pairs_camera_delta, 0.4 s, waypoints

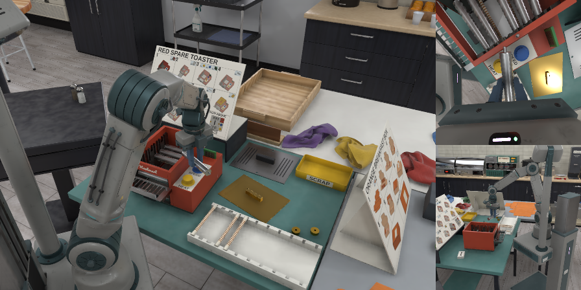R -72 51 1163, 0 82 57, 79 -35 50, 23. Base. Camera 913, 0 -82 -58

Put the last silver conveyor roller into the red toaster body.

position x=-75 y=-49 z=+50 rotation rx=+0.0 ry=-12.5 rz=-8.9 grip=-8 | base forward=+0 left=+0 turn_left=+0.0
